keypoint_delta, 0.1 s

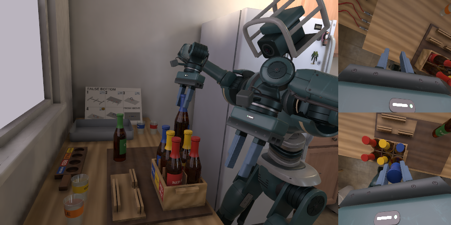R 60 154 807, -23 95 -20, -64 1 77, 30. L 158 207 418, -31 94 -14, -46 -1 89, 30. Base. Camera 1291, 1 23 97, 100 -6 0

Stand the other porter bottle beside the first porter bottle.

R500508499482501524521501478 L500500500 B500500500
